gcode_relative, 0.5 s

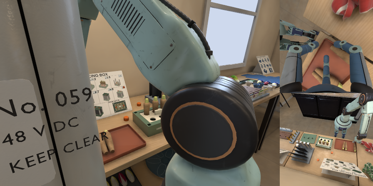R 321 211 77, -27 18 -95, 96 0 -27, 47, tips 0 -32 147, 28 16 147, -27 16 147. Base. Camera -134 198 449, 80 -50 -34, -53 -84 0

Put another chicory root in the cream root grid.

G91 G1 X0.6 Y-1.1 Z-9.8 A0.0 B0.0 C0.0 S47.0
